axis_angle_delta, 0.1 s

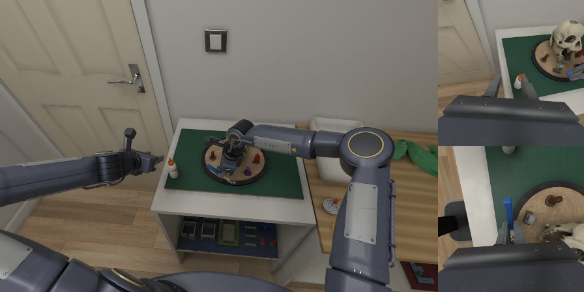R 515 48 74, 0 26 -96, 100 -2 -1, 11. L 503 286 157, 72 -18 -67, -24 -97 0, 44. Base. Head 6 48. Camera 51 9 745, 66 7 -74, 10 -99 0

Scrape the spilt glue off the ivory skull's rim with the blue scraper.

right position: 0.4 3.1 -0.1; rotation: 0.77 -0.49 -0.41 0.1; gripper: 0.0
left position: 0.0 0.0 0.0
base: 0.0 0.0 0.0
